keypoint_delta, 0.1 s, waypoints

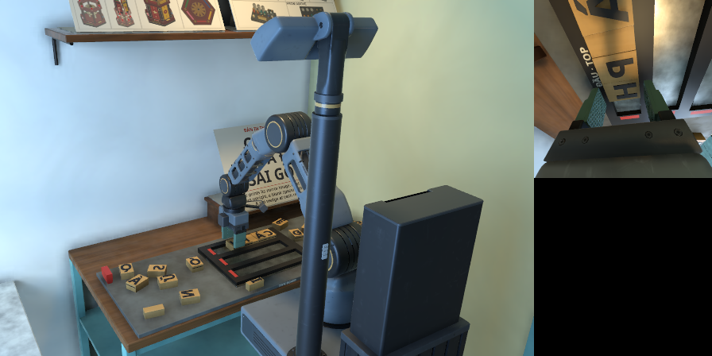R -81 736 1399, 0 100 0, 57 0 -82, 60. Base. Camera 790, 1 35 94, 100 -4 0

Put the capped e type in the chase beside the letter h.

R502492502499500500500501500 B500500500
